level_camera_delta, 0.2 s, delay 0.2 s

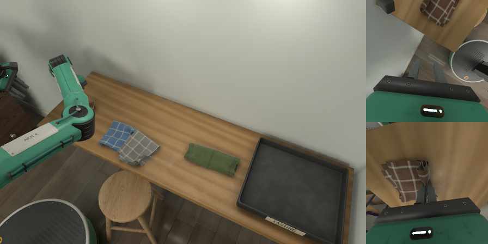R -470 905 786, 21 96 -17, 43 6 90, 5. L -697 802 764, 24 96 18, -9 21 -97, 35. Base. Camera 927, 0 80 60, 100 0 0

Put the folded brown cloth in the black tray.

R490431480508500497499 L500500500 B500500500
